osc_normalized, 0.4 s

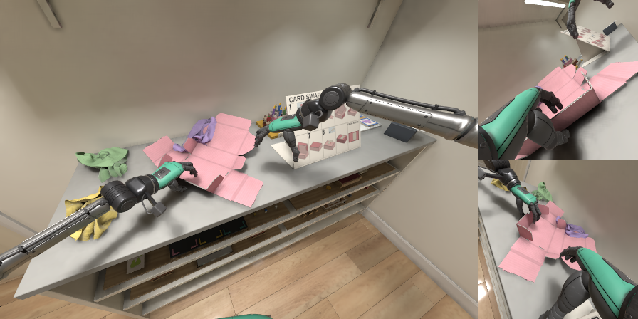R 544 -171 167, 1 0 -100, 64 77 0, 96, tips 15 -20 118, 21 114 119, 4 115 121, -12 115 117, -28 112 97. L 556 129 44, 41 -30 -86, -68 52 -51, 41, tips 15 -19 124, 24 -75 126, 6 -75 125, -10 -40 66, -21 -39 59. Base. Head -6 33. Camera 150 -9 489, 75 -8 -66, -10 -99 1

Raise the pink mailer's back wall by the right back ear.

[0.000, 0.000, 0.000, 0.000, 0.000, 0.000, -1.00, 0.000, 0.000, 0.000, 0.000, 0.000, 0.000, 0.000, 0.000, 0.000, 0.000, 0.000, 0.000, 0.000, 0.000, 0.000, -0.085, -0.049, 0.005, 0.048, 0.063, 0.114, 0.13, 0.000, 0.000, 0.000, 0.000, 0.000, 0.000, 0.000, 0.000, 0.000, 0.000, 0.000, 0.000, 0.000, 0.000, 0.000, 0.000, 0.000, 0.000, 0.000, 0.000]
